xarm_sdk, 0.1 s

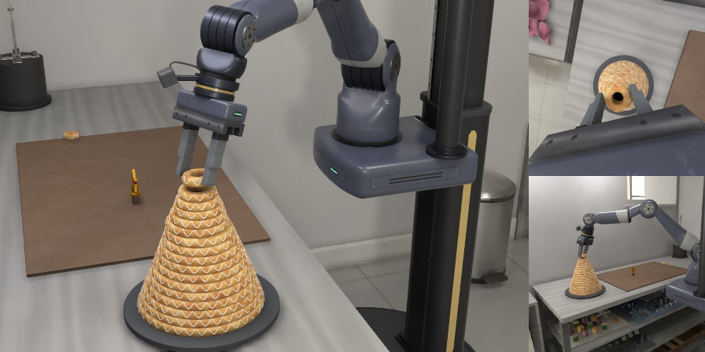R 568 466 247, 30 17 -94, 50 -86 0, 47. Base. Camera 808 1578 725, -28 -88 -39, -95 30 0
arm.set_servo_cartesian([568.4, 466.1, 247.4, 179.9, -20.2, 30.1])
arm.set_gripper_position(363)
base.move(0.0, 0.0, 0.0)

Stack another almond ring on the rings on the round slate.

arm.set_servo_cartesian([569.3, 467.3, 238.3, 179.9, -20.2, 30.2])
arm.set_gripper_position(290)
base.move(0.0, -0.3, 0.0)
